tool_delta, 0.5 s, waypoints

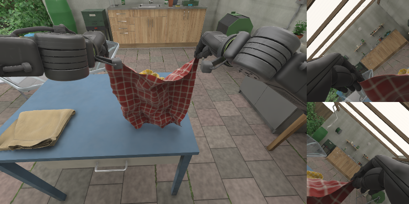R 139 175 402, -11 79 60, -13 -62 78, 0, tips 12 41 104, 19 45 106, 3 42 107, -11 39 102, -23 40 92. L -149 173 403, -5 79 61, 5 61 -79, 0, tips 10 -57 96, 17 -35 102, 5 -29 100, -11 -38 102, -23 -40 92. Base. Head 0 42. Camera 1355, 0 67 74, 100 1 0

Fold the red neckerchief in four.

R506501498500499500500t508540472i496473485m502485491r500500500l500500500 L494501499500501500501t509480484i498518489m501502498r500500500l500500500 B460608502
